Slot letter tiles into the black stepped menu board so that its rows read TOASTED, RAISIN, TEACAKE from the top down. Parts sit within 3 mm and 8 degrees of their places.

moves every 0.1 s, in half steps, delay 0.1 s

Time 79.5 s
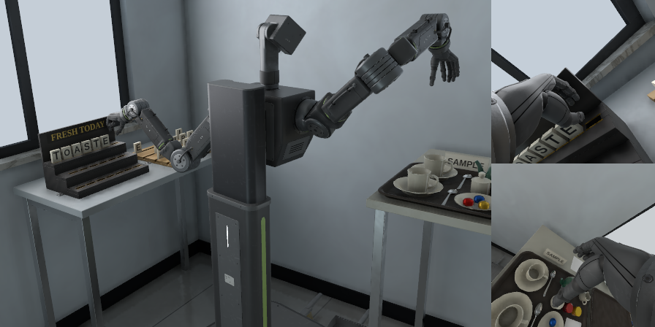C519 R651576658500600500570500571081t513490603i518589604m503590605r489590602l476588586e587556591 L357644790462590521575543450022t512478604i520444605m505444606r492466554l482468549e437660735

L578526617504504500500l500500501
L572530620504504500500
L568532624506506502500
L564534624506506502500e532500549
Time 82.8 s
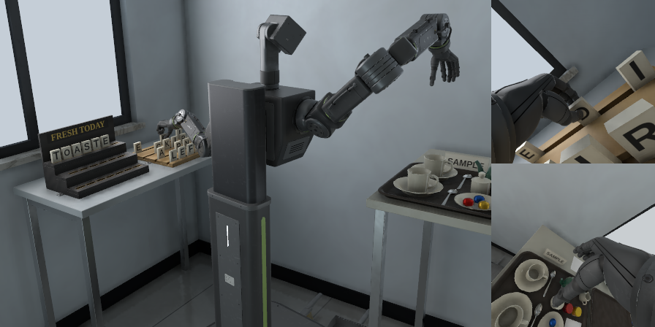C519 R651576659500600500570500571081t513490603i518589604m503590605r489590602l476588586e587556591 L395670860462588527572547449012t513474604i520449605m505450605r492467556l482468550e459657768

Lt500501500i500505500m500499500
Lt500497499i499502499m500502499
L498500498t501490497i499504498m499505497r500500498l500499499
L498490498t502483494i498506497m499508496l501500498
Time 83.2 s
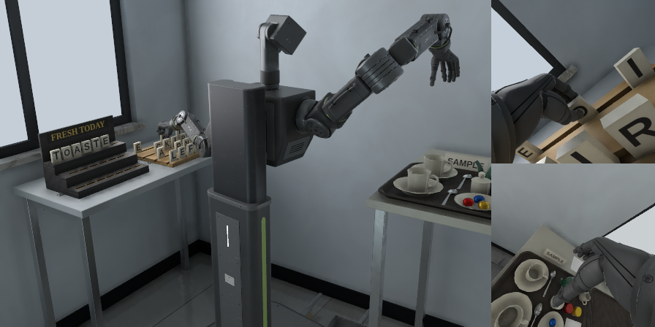C519 R651576659500600500570500571081t513490603i518589604m503590605r489590602l476588586e587556591 L395671859461588528572547449009t512474605i520453606m506452606r492467556l482468550e459657768

L498472498i499507497r500500497
L500442498t502484494m500508496l501500498
L498414496t502485495i499507497r500500498l500500498e484482511
L491396480r500500498l500500498
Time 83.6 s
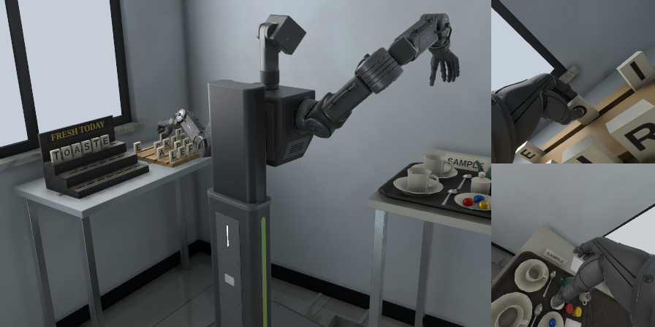C519 R651576659500600500570500571081t513490603i518589604m503590605r489590602l476588586e587556591 L395668859462588527572547449006t513471604i520453605m505453605r492467553l483467548e458656768

L481394457r500500498l500500498
L467412425
L457436399r499500498l500499498
L448456380498500500500
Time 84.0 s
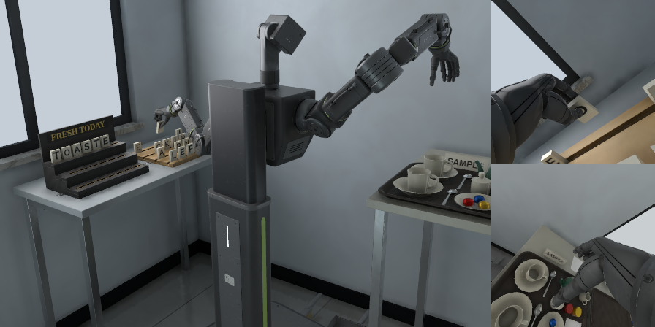C519 R651576659500600500570500571081t513490603i518589604m503590605r489590602l476588586e587556591 L393654856462588528572547449006t513472604i520453605m506453605r492467551l482467545e455655768

L444468372496498502500
L442472368492498504500t502484494r500499499l500499499
L442474368492498506500
L442474368490496506500e468518437
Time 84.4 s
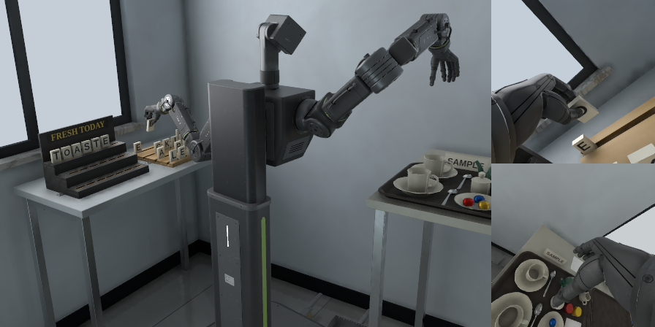C519 R651576659500600500570500571081t513490603i518589604m503590605r489590602l476588586e587556591 L385646838461588527571547448006t513472604i520453605m506453605r491467549l482466544e452659759

L442476368490496506500
L440478368490496506500r500499499l500499499
L438482368490496506500
L434492370
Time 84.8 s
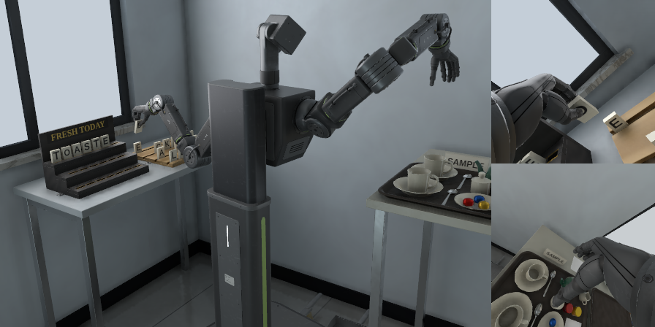C519 R651576659500600500570500571081t513490603i518589604m503590605r489590602l476588586e587556591 L376642817458588523571547447006t513471604i520453605m506453605r492466548l482465543e447662749

L432500376494498504500
L434508390
L441512410r500499499
L456514433
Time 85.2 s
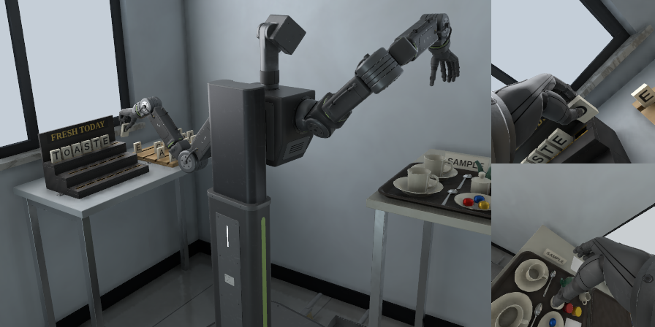C519 R651576658500600500570500571081t513490603i518589604m503590605r489590602l476588586e587556591 L364641795456588519570547446006t513471604i520453605m506453605r492465547l482465542e443663740

L468510455
L483506475
hold
hold
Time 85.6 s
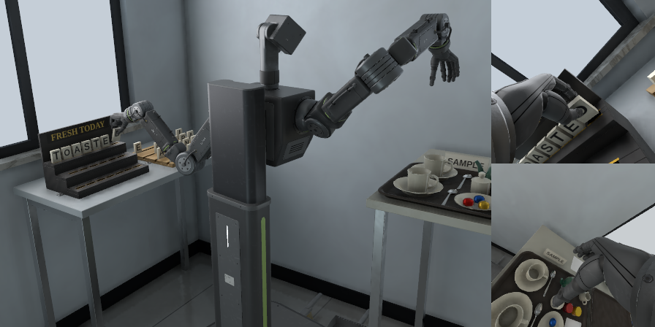C519 R651576658500600500570500571081t513490603i518589604m503590605r489590602l476588586e587556591 L358643787455588519570547446006t513471604i520453605m506453605r492464547l482465542e441663735

L498500498
hold
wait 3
L502500502
hold
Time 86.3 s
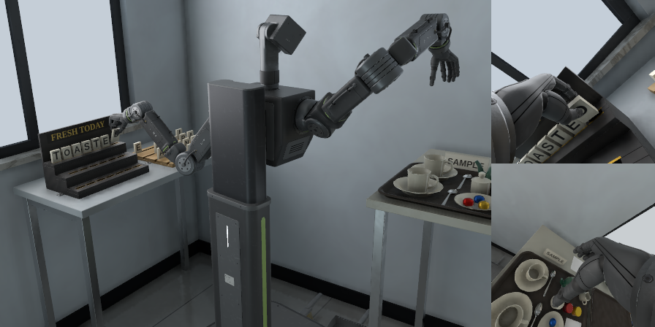C519 R651576658500600500570500571081t513490603i518589604m503590605r489590602l476588586e587556591 L358643786455588518570547446006t513471604i520453605m506453605r492464547l482465542e441663735

hold
hold
L490502506498500502500
L482504511496500502500
L486506510
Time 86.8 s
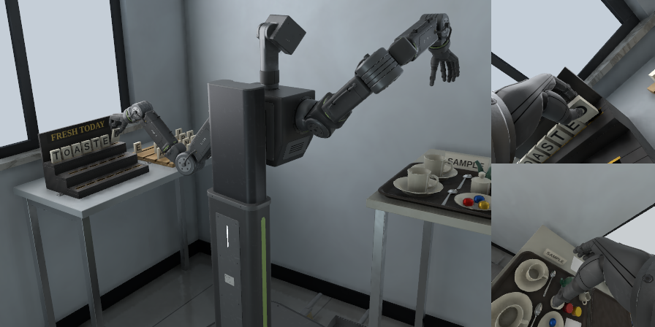C519 R651576658500600500570500571081t513490603i518589604m503590605r489590602l476588586e587556591 L357644786455588518570547446006t513471604i520453605m506453605r492464547l482465542e441663735

L496506508
L504508504
L508510502
L510512500
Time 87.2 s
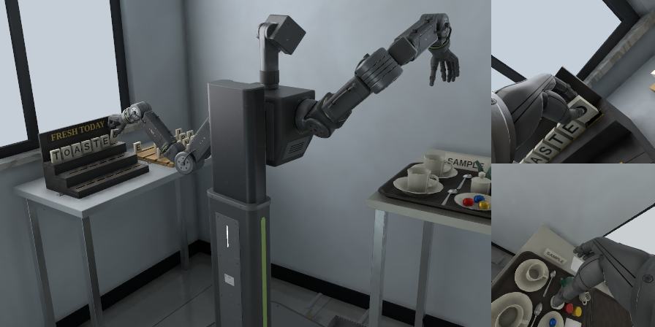C519 R651576659500600500570500571081t513490603i518589604m503590605r489590602l476588586e587556591 L356645787454587517569547445006t513471604i520453605m506453605r492464547l482465542e441663736

L508512500
L500514500504500494500
L490514500508502490500
L482516499512504486500t501484494i499505498m499507497
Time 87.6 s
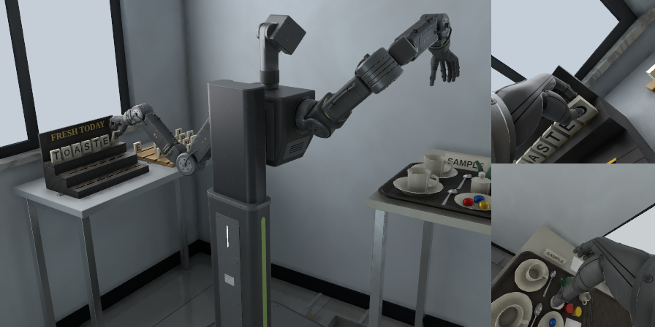C519 R651576658500600500570500571081t513490603i518589604m503590605r489590602l476588586e587556591 L357647787455588517570547445006t513471604i520453605m506453605r492464547l482465542e442664735

L482514499511506484500
L486514498510504488500
hold
hold
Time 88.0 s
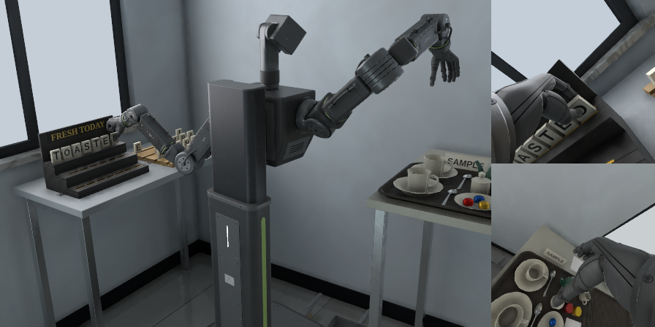C519 R651576658500600500570500571081t513490603i518589604m503590605r489590602l476588586e587556591 L355649787462590523572544446006t512471604i520452605m506453605r492464547l482465542e440663736

L498502502
hold
hold
Lt501489496i499505498m499506497
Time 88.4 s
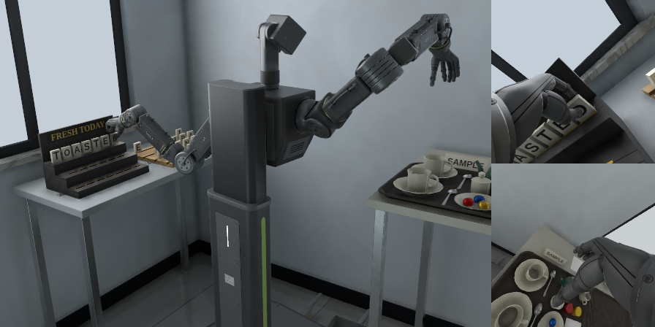C519 R651576658500600500570500571081t513490603i518589604m503590605r489590602l476588586e587556591 L355649787463590524572544447006t512471604i520452605m506452605r492464547l482465542e440662736

L498500500t500496499i500502499m500502499
Lt500501500i500499500m500499500
Lt500501500i500499500m500499500
Lt500502500i500498500m500498500
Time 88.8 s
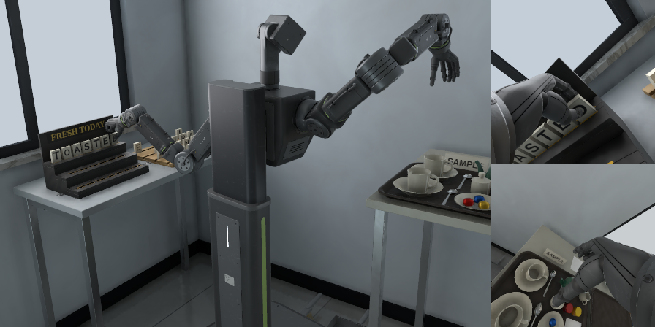C519 R651576658500600500570500571081t513490603i518589604m503590605r489590602l476588586e587556591 L354649787463590524572544447008t513472604i521451605m506451606r492464547l482465542e440662736

L500496502t500502500i500498500m500498500
L504488506t500505500i500495500m500494500r500501501l500501501
L510476514t500505500i500495500r500503503l501503502
L523466529t500503500i499496500r500501505l500501503
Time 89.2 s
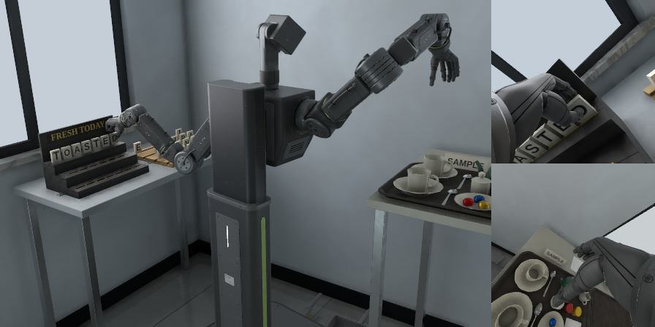C519 R651576658500600500570500571081t513490603i518589604m503590605r489590602l476588586e587556591 L354648788463590524572544447016t512475604i521447605m506447606r492465547l482465543e440662736

L540464547t500501501r500501504l500500504
L558482568l500500504
L575504586r500499503
L587522595r500499503
